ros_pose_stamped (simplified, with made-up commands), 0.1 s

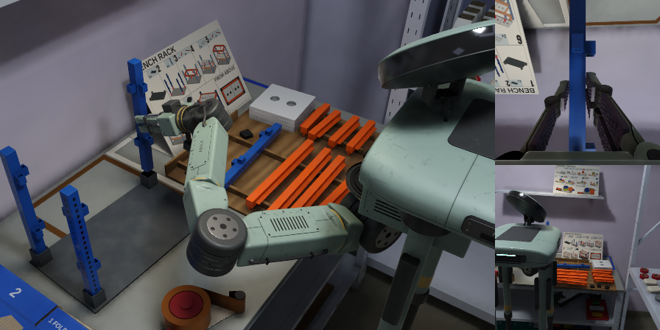R 848 2 240, 91 -5 -42, 6 100 0, 24. Base. Camera 2 837 1043, 42 -65 -63, -83 -55 2
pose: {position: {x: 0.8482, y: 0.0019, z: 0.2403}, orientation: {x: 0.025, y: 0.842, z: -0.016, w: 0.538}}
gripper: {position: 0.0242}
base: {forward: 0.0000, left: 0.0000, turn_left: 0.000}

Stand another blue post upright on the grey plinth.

pose: {position: {x: 0.8474, y: 0.0013, z: 0.2213}, orientation: {x: 0.025, y: 0.841, z: -0.016, w: 0.540}}
gripper: {position: 0.0144}
base: {forward: -0.0001, left: 0.0000, turn_left: 0.000}
